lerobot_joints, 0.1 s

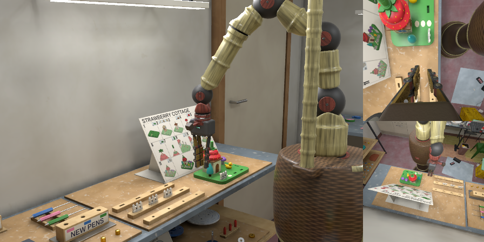R joints -34 6 40 104 -2 30 113, 413 256 124, 1 -1 -100, -98 -21 0, 22. Torso joints 260. Base. Camera -771 1320 645, 76 -61 -21, -63 -78 -1
{"j1.pos": -34.2, "j2.pos": 5.8, "j3.pos": 40.3, "j4.pos": 103.7, "j5.pos": -1.5, "j6.pos": 30.1, "j7.pos": 113.5, "grip.pos": 17, "t1.pos": 260.4, "forward.pos": 0.0, "left.pos": 0.0, "turn_left.pos": 0.0}

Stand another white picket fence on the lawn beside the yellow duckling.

{"j1.pos": -39.2, "j2.pos": 9.1, "j3.pos": 38.7, "j4.pos": 99.4, "j5.pos": -0.5, "j6.pos": 32.6, "j7.pos": 117.6, "grip.pos": 17, "t1.pos": 260.4, "forward.pos": 0.0, "left.pos": 0.0, "turn_left.pos": 0.0}
